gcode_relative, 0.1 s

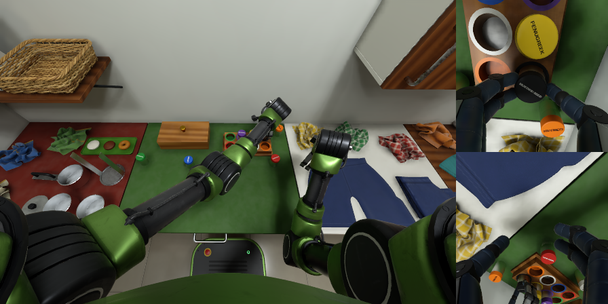R 461 -340 952, 10 0 -99, -76 64 -8, 59, tips 0 -39 146, 12 37 147, -12 37 147. L 663 -192 872, 0 0 -100, 100 1 0, 33, tips 0 25 145, 12 -25 147, -12 -25 146. Base. Head 0 57. Camera 104 -2 1565, 54 0 -84, 0 -100 0

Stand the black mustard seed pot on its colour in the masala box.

T1 G91 G1 X0.0 Y0.0 Z0.0 A0.0 B0.0 C0.0 S59.7
T2 G91 G1 X0.0 Y0.0 Z0.0 A0.0 B0.0 C0.0 S31.4
T2 M100 (thumb) 0.0 3.7 0.6
T2 M100 (index) 0.0 -4.0 0.5
T2 M100 (middle) 0.0 -3.5 0.5
